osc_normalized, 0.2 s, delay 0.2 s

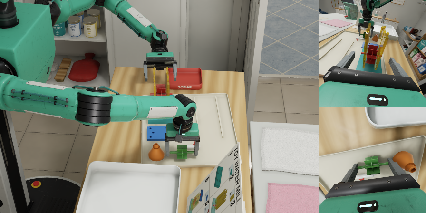R 687 -79 879, 0 0 -100, -98 -20 0, 91. L 541 254 964, 21 -94 -26, -98 -22 0, 106. Base. Camera 902 -1495 2187, -16 78 -61, 98 20 -1

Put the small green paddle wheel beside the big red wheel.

[0.000, 0.000, 0.000, -0.007, -0.002, 0.000, -0.44, 0.000, 0.000, 0.000, 0.000, 0.000, 0.000, -0.92, 0.000, 0.000, 0.000]
